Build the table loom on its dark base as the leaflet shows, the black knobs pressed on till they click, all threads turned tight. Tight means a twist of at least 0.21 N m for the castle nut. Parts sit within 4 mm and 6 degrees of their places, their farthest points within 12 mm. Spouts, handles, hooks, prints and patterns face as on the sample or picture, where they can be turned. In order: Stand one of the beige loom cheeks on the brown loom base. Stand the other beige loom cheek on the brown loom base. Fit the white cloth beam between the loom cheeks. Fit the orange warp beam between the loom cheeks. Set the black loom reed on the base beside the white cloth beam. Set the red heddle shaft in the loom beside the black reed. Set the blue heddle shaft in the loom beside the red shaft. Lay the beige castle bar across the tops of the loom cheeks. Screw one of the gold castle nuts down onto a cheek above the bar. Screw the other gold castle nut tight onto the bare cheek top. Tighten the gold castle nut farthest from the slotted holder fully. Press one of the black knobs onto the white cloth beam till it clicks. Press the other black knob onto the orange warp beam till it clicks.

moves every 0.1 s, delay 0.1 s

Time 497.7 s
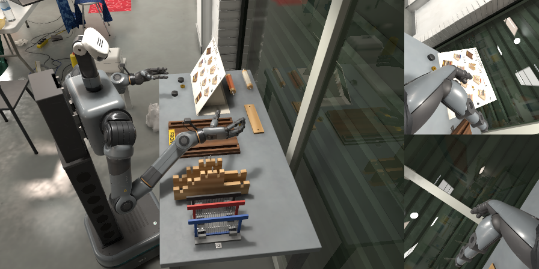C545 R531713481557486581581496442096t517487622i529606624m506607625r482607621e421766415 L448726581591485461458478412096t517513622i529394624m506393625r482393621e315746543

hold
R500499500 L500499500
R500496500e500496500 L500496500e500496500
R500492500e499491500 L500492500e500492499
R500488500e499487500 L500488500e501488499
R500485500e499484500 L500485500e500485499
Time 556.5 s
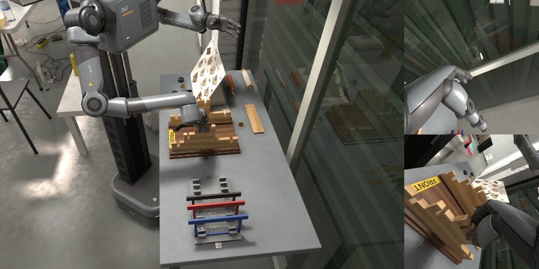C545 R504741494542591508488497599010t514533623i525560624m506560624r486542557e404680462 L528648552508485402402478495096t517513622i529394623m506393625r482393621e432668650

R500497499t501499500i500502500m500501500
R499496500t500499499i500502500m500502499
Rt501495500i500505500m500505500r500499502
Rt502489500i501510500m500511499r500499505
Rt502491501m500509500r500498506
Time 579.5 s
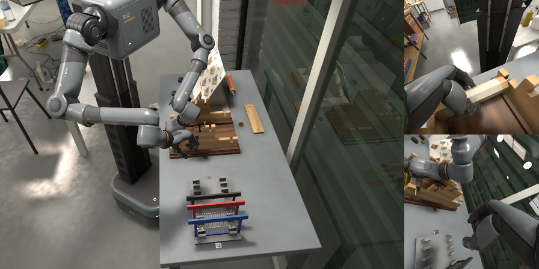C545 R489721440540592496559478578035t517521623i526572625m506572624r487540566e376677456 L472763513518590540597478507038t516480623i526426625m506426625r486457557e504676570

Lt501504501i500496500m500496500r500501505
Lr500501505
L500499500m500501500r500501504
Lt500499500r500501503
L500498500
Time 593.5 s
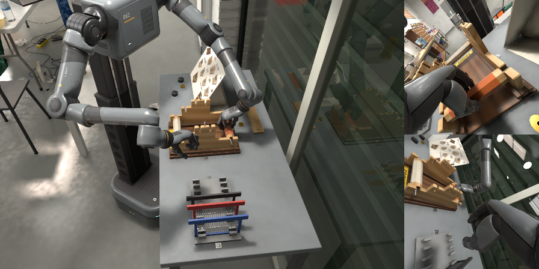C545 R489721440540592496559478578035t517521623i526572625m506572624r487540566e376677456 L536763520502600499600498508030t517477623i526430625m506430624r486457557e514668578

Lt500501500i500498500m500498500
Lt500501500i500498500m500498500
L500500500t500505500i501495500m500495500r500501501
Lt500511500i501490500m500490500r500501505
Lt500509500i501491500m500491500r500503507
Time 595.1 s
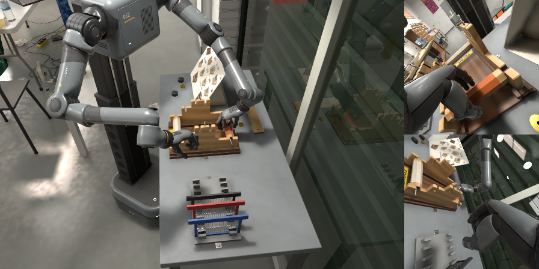C545 R489721440540592496559478578035t517521623i526572625m506572624r487540566e376677456 L536762520502600499600498508052t517488624i527419625m506419625r487460566e514668578

R503503496504509500500t500505500 L500486501
R504505495505513500500t502522495i499489498m500490497r500500498 L501477503500499501500
R505506494505516501500t500502500i500498500m500497500r500500501 L504470506500497501500e513488524
R506506494506517501500t501513496i499492498m500492498r500500499 L510470515499492500500e514486534
R506506494506516500500t499491503i500503501m500503502r500500501 L515474523498488501500e510488540
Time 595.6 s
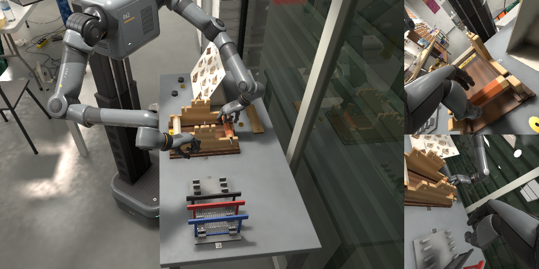C545 R490723438538592495572473563014t518534621i525565624m506565623r487540566e376679458 L537753521502600499599498510052t517488624i527419625m506419625r487460566e519665587

R506506493506516500500t499493502 L519477528498486501500e506489540
R506506493506517500500 L521478530498484501500e504488540
R506506493505517500500i500502500 L521478530498483501500
R505506493505517501500 L520478530498484501500
R505506493506517501500 L520477531498484502500
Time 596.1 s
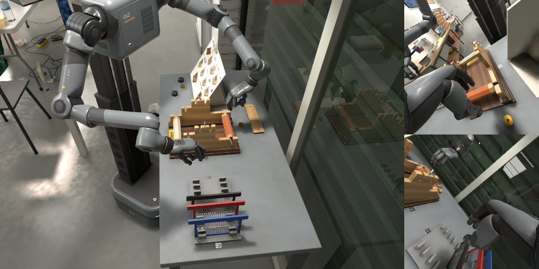C545 R494727434536593494588468534025t517526624i525567625m506568625r487540567e376684464 L548740536502600495593500537052t517488624i527419625m506419625r487460566e522658609

R506506493506516500500 L521478530498483502500
R506506493506516500500 L521478530498484501500
R505506492506517500500 L521479530498484501500
R505507492505517501500 L520480528498485501500
R505507493505517501500 L517482525498487501500e495484520
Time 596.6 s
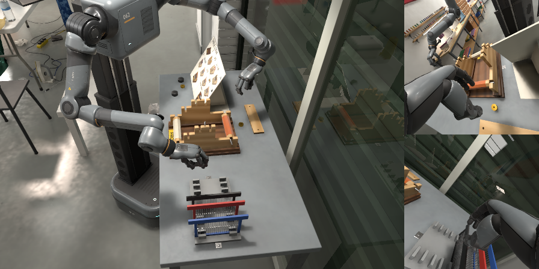C545 R497730430533594495594467500026t517526624i525568624m506568625r487540567e380690472 L559727553502600491577504564052t517488624i527419625m506419625r487460566e519650627

R506506493506517500500 L512487517498491500500
R506506492506517500500 L507493510499494500500
R506506492506517501500 L503497504
R505507492506516501500 L501499501
R505507492505516501500e519505517 L500500500
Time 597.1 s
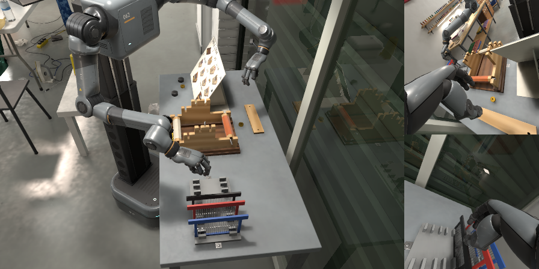C545 R500734426530595496589470466026t517526624i525568624m506568625r487540567e390697484 L565721561503599489565506575052t517488624i527419625m506419625r487460566e517645634

R506507493505517501500e517502512
R506506493506517500500e516501508
R506506493506517500500e515501506
R506506492506517501500e516501505
R506507493506516501500e516500504
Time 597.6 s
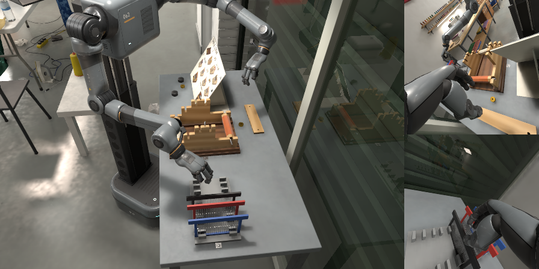C545 R503737422528596498574477437026t517526624i525568624m506568625r487540567e399698490 L565721561503599489565506575052t517488624i527419625m506419625r487460566e517645634

R506506493505516500500e515499502
R505506493506517500500e514498500
R505506492506517501500e515497497
R506507492506517501500e515497495
R506506493506516500500e514496493
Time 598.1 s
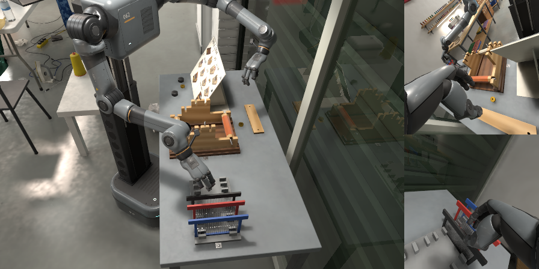C545 R506741418527596500550486415026t517526624i525568624m506568625r487540567e408697490 L565721561503599489566506575052t517488624i527419625m506419625r487460566e518645634

R506506493506516500500e513496492
R505505494505514501500e510496490
R503504496503510501500e506496489
R502501497502506500500e502496491
R501500498501503500500
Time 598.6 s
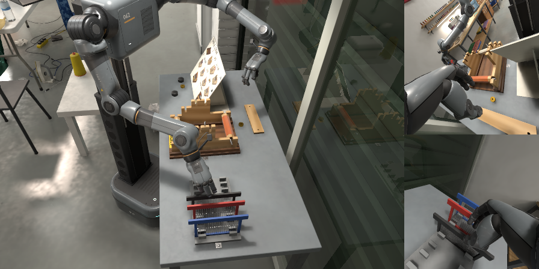C545 R509744414526597502525496403026t517526624i525568624m506568625r487540567e414695485 L565721561503599489566506575052t517488624i527419625m506419625r487460566e517645634

hold
hold
R501504501t500502500i500498500m500498500e497500495
R502508501t501507499m500497499e496499491
R503514500t500502500i500499500m500498500e498497490
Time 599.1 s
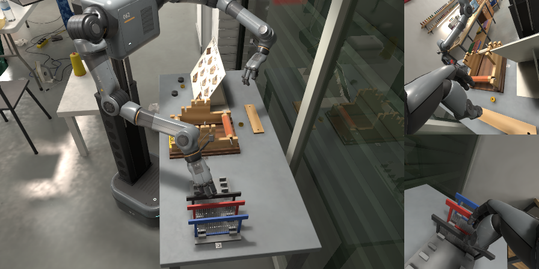C545 R510745414526597503523496403026t517526624i525568624m506568625r487540567e414694483 L565721561503599489566506575052t517488624i527419625m506419625r487460566e517645634

R505519500e501495489
R505521499e503495489
R505520499e505496493
R504516500t500499500
R503511501
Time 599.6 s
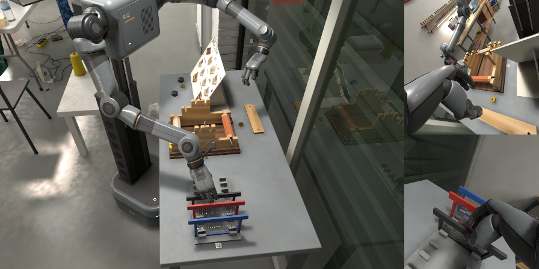C545 R512755414526597503523497403022t517528624i525567624m506566625r487540567e415692478 L565721561503599489566506575052t517488624i527419625m506419625r487460566e518645634

hold
hold
R500500500
Rt500503500i500498500m500497500
Rt500505500i500496500m500494500
